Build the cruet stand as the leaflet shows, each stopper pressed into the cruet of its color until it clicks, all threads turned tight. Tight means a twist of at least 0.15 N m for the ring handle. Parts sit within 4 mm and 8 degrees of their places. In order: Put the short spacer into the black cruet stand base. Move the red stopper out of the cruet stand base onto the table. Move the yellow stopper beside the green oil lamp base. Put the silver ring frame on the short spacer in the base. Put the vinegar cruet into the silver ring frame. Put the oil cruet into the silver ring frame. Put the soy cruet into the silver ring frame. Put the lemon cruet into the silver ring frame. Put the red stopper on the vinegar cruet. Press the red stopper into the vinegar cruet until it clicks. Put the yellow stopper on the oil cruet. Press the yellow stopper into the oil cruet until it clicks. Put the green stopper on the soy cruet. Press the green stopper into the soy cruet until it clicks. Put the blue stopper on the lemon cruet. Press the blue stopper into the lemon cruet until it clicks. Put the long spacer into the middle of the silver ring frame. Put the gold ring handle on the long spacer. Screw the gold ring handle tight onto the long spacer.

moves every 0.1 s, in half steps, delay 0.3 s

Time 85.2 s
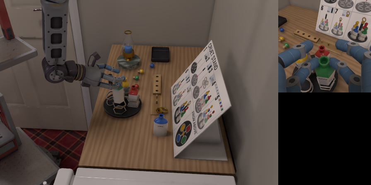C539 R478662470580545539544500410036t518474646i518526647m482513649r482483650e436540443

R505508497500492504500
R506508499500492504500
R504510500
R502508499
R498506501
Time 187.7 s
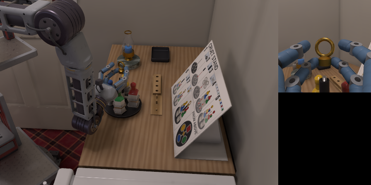C539 R480659479544468584588499453045t518469647i518530646m482518651r482483650e445585429

hold
R500504500502500499500
R499508498
R499512498504500498500
R499510498
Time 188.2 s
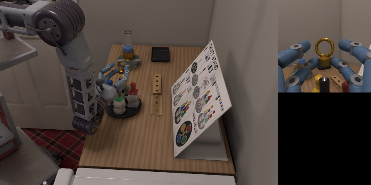C539 R480659479543468584589500454045t518469647i518530646m482518651r482483650e445585429

R497510499
R497508499502500499500
R499510498
R499510498501500497500
R499508498
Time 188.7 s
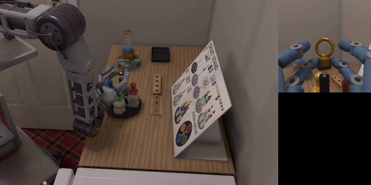C539 R479661479543466583589500454045t518469647i518530646m482518651r482483650e445588429

R500508500502500499500
R500506500
R500506500
hold
R500504500
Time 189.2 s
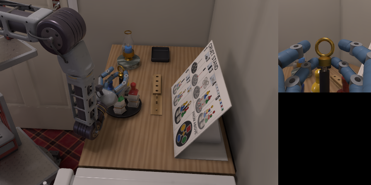C539 R479663479542464583589499454045t518469647i518530646m482518651r482483650e445591429

hold
R500502500
R500502500
R500504500
hold
